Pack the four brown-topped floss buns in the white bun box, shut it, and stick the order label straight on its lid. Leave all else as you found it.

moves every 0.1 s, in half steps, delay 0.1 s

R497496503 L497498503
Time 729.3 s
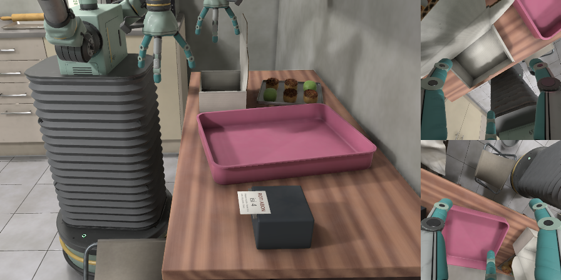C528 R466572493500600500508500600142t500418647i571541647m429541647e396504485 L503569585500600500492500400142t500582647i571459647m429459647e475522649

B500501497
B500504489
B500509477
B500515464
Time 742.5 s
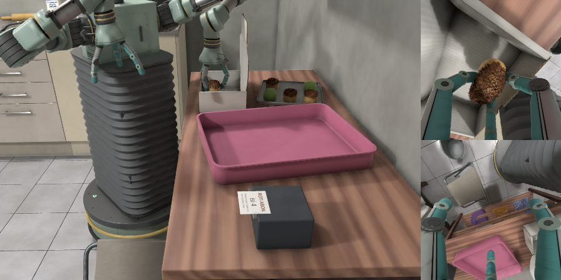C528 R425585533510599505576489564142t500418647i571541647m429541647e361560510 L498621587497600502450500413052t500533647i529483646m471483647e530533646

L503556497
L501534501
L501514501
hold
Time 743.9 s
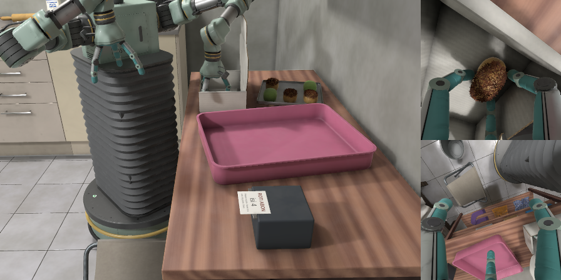C528 R425585533511599505576489564142t500418647i571541647m429541647e361560510 L498630586498600502450500413069t500543647i537479646m463479647e530539640

L500496506
L499472504
L500442506
L499408516496498501500
L497394534491500506500
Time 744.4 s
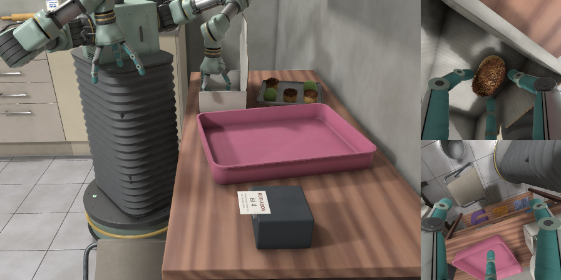C528 R426586533510599505576489564142t500418647i571541647m429541647e361560510 L499627586497600502450500413070t500543647i537479646m463479647e530537642

L497398565487500516500
L498412595484502524500
L500432616480502528500
L502446627480502528500
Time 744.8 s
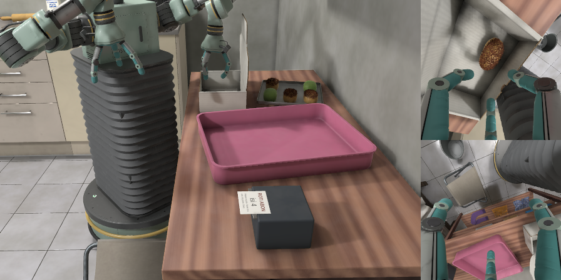C528 R425585533511599505576489564142t500418647i571541647m429541647e361560510 L498609595490599495451491413070t500543647i537479646m463479647e532531660

L502458630480502525500e501560697
L504464632480502523500
L504470632482500518500
L507474634484500516500
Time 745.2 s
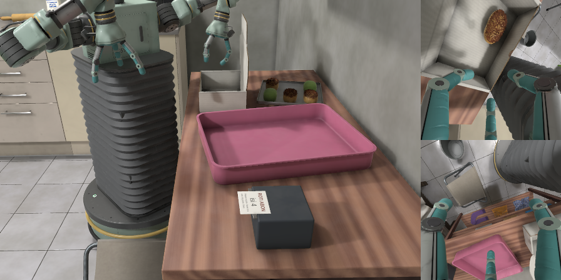C528 R426585534511599505576489564142t500418647i571541647m429541647e361560510 L498600620473595481453470417070t500543647i537479646m463479647e533541695

L512482634486500511500
L524488632487500507500
L542498622490500501500
L565504611494500497500
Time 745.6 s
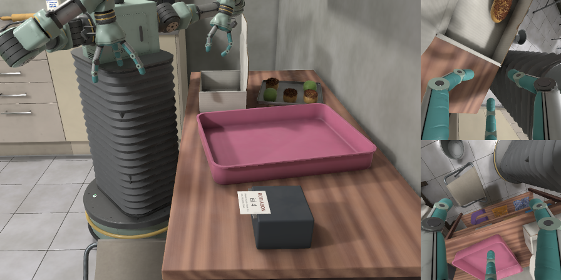C528 R426585534510599505576489564142t500418647i571541647m429541647e361560510 L501597643467590472455459421070t500543647i537479646m463479647e524565723

L587512594497502494500e453574544
L603516578501502493500e467540530
L616520563503504492500e483510517
L620522550504506490500e497486506
